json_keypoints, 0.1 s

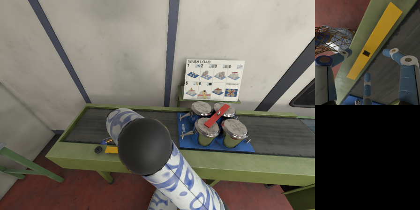R 336 356 79, 0 1 -100, 100 -1 0, 83, tips 0 -50 146, 43 25 146, -43 24 146. Base. Camera 23 156 705, 73 4 -68, 6 -100 0
{"arm": {"points": [336.2, 355.1, 198.7, 285.1, 356.0, 78.6, 387.8, 355.4, 78.8], "thumb": [0.0, -49.6, 146.5], "index": [42.6, 24.6, 146.4], "middle": [-42.6, 24.5, 146.4]}, "base": [0.0, 0.0, 0.000]}

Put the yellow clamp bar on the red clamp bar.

{"arm": {"points": [341.3, 354.5, 181.4, 295.6, 355.3, 61.3, 387.4, 355.0, 61.5], "thumb": [0.0, -44.6, 146.5], "index": [35.6, 20.6, 146.4], "middle": [-35.6, 20.5, 146.4]}, "base": [0.0, 0.1, 0.000]}
